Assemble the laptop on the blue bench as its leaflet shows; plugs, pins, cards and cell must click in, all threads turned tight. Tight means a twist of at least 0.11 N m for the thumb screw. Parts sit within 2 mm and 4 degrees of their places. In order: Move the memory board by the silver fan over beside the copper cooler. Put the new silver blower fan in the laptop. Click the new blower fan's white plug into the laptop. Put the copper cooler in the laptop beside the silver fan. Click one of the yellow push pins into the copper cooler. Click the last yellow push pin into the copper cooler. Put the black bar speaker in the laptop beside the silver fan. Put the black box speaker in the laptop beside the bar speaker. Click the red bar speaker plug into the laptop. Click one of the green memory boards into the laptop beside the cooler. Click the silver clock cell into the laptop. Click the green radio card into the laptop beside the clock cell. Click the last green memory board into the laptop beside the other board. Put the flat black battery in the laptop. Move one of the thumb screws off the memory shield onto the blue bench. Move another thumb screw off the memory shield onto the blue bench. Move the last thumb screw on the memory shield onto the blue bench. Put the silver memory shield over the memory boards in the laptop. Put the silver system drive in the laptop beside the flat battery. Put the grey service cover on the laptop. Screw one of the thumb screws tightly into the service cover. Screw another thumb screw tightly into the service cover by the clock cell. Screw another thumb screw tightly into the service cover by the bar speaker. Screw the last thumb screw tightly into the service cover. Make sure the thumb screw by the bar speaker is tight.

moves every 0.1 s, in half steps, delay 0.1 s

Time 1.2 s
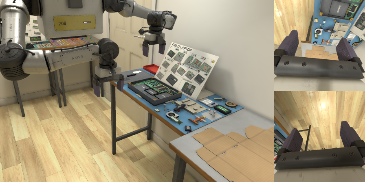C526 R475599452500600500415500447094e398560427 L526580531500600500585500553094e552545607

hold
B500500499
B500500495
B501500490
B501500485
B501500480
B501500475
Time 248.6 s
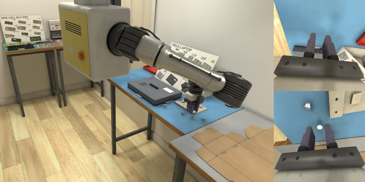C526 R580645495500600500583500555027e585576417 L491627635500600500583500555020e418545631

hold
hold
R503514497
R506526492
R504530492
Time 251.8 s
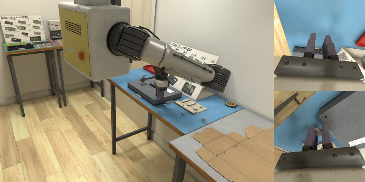C526 R537639525501600500479500598014e585583460 L491627635500600500583500555020e417545630

R486514507500490500500
hold
R500500500500500500500
hold
hold
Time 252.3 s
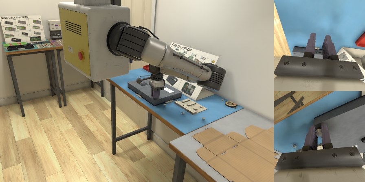C526 R533641527500600500468500595014e584584464 L491627635500600500583500555020e417545630

R500506500
R501510502
R500512500
R500508500
R500506500
hold
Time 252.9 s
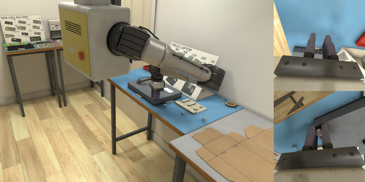C526 R533643527500600500469500595014e583585464 L491627635500600500583500555020e417545630

hold
hold
R501500502500544500500
R501502502500590500500
R501502502500610500500
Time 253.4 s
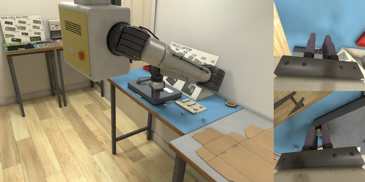C526 R533644527500600500480500598014e583586464 L491627635500600500583500555020e417545630

R501502502500612500500
R501502502500612500500
R501502502500604500510
R501502502500566500503e490520491
R504502499500526500500
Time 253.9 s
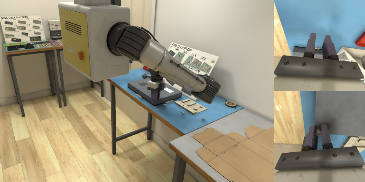C526 R533644527500600500571500570014e578597459 L491627635500600500583500555020e417545630

R517502483
R529502468
R527502473
R512500498
R476500540
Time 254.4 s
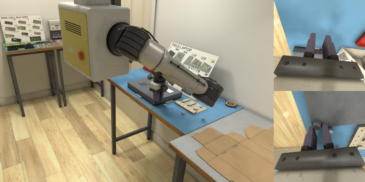C526 R537644523500600500579500562017e579596453 L491627635500600500583500555020e417545630

R446500568
R451498560
R478498516
R522500456
R550502425
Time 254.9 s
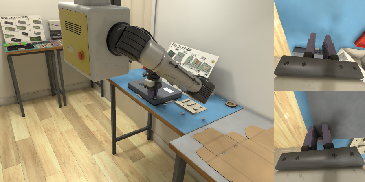C526 R529644532500600500578500562017e575599464 L490627636500600501583500555020e417545631

R545500448
R520500491
R478500544
R449500571
R454500557
